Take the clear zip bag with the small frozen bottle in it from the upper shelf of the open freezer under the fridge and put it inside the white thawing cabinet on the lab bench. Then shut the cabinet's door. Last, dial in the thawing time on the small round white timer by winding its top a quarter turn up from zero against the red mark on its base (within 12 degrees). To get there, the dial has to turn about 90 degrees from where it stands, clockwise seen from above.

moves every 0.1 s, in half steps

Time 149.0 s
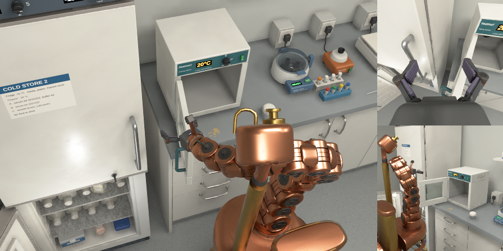C551 R496799488443529577580497560096e586756426

hold
R497506493495496497500
R492516486488490493500
R484528476481484488500
R475536465475480484500
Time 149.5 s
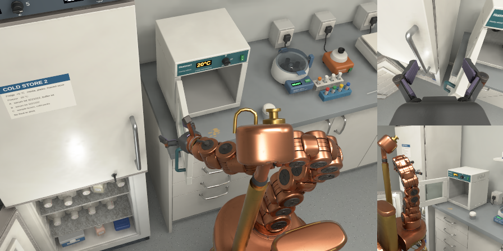C551 R494803484439540569575498567096e587754433

R458544457471480482500
R440554453472484480500
R426564449475488480500
R419564449477492483500
R416560450481496488500
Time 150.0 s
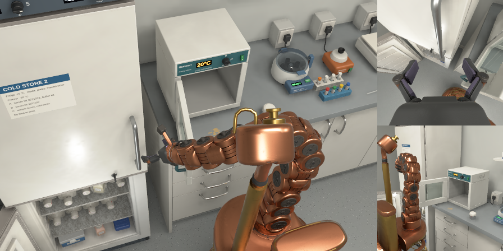C551 R476818472442564550567503574096e569751447

R415562451486502492500
R413560455494506494500
R411560461501508498500e387536446
R408556471508508503500e391544437
R407558482512510507500
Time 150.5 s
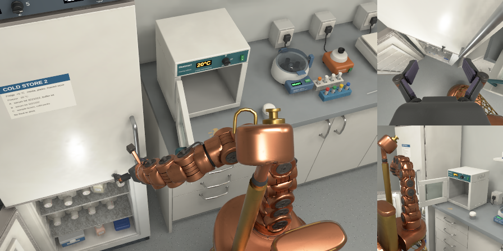C551 R452834462448567553572501569096e539759438

R403556493516510512500
R402558505518508513500
R404558511523506517500
R403556515526504523497
R409556514527502524500
